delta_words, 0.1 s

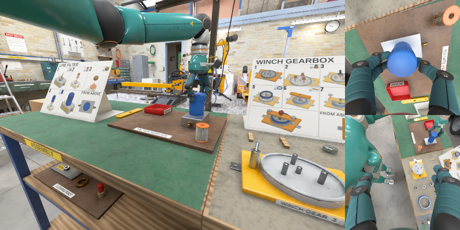R 262 -260 8, -50 78 38, 59 -1 81, 126, tips 0 -75 146, 12 74 147, -12 74 147. L 95 87 508, 1 100 0, -69 1 -72, 49, tips 0 33 145, 12 -32 146, -12 -33 146. Base. Head 46 17. Camera 207, 0 30 95, 100 0 0

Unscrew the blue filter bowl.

R right 1 away 2 L down 9 away 1 ccw 15 close 15t500465487i500527492m500526492 B500500500 E499500
